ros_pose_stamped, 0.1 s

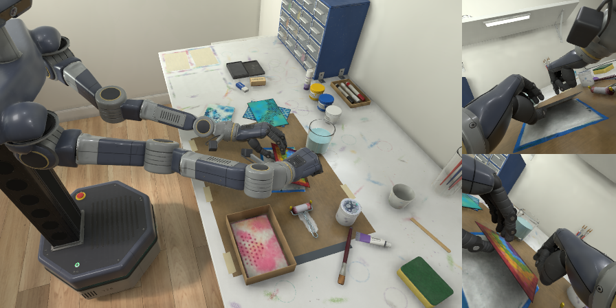R 768 -386 44, 50 18 -85, 80 29 53, 0, tips 21 44 80, 17 47 124, 7 44 74, -10 40 66, -22 39 60. L 708 -309 52, 60 -50 -62, -67 12 -74, 16, tips 15 -30 124, 21 -61 125, 4 -61 125, -13 -60 122, -28 -64 109. Camera 392 -879 728, 19 66 -73, 96 -28 0
right_pose: {position: {x: 0.7683, y: -0.3862, z: 0.0437}, orientation: {x: 0.552, y: 0.787, z: 0.225, w: 0.159}}
right_gripper: {position: 0.0000}
right_thumb: {thumb_x: 0.0212, thumb_y: 0.0442, thumb_z: 0.0802}
right_index: {index_x: 0.0173, index_y: 0.0471, index_z: 0.1243}
right_middle: {middle_x: 0.0066, middle_y: 0.0439, middle_z: 0.0741}
right_ring: {ring_x: -0.0100, ring_y: 0.0398, ring_z: 0.0659}
right_little: {little_x: -0.0223, little_y: 0.0387, little_z: 0.0597}
left_pose: {position: {x: 0.7084, y: -0.3092, z: 0.0518}, orientation: {x: -0.515, y: 0.739, z: -0.419, w: 0.113}}
left_gripper: {position: 0.0162}
left_thumb: {thumb_x: 0.0148, thumb_y: -0.0302, thumb_z: 0.1243}
left_index: {index_x: 0.0210, index_y: -0.0614, index_z: 0.1255}
left_middle: {middle_x: 0.0041, middle_y: -0.0614, middle_z: 0.1254}
left_ring: {ring_x: -0.0125, ring_y: -0.0600, ring_z: 0.1220}
left_little: {little_x: -0.0277, little_y: -0.0641, little_z: 0.1090}

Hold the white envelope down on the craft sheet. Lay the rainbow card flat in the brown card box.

right_pose: {position: {x: 0.7503, y: -0.3967, z: 0.0718}, orientation: {x: 0.552, y: 0.787, z: 0.226, w: 0.159}}
right_thumb: {thumb_x: 0.0212, thumb_y: 0.0443, thumb_z: 0.0799}
right_index: {index_x: 0.0170, index_y: 0.0487, index_z: 0.1248}
right_ring: {ring_x: -0.0100, ring_y: 0.0395, ring_z: 0.0664}
right_little: {little_x: -0.0222, little_y: 0.0389, little_z: 0.0600}
left_pose: {position: {x: 0.7092, y: -0.3101, z: 0.0549}, orientation: {x: -0.513, y: 0.737, z: -0.425, w: 0.117}}
left_gripper: {position: 0.0085}
left_thumb: {thumb_x: 0.0148, thumb_y: -0.0342, thumb_z: 0.1243}
left_index: {index_x: 0.0210, index_y: -0.0564, index_z: 0.1255}
left_middle: {middle_x: 0.0041, middle_y: -0.0564, middle_z: 0.1254}
left_ring: {ring_x: -0.0125, ring_y: -0.0540, ring_z: 0.1220}
left_little: {little_x: -0.0277, little_y: -0.0591, little_z: 0.1090}
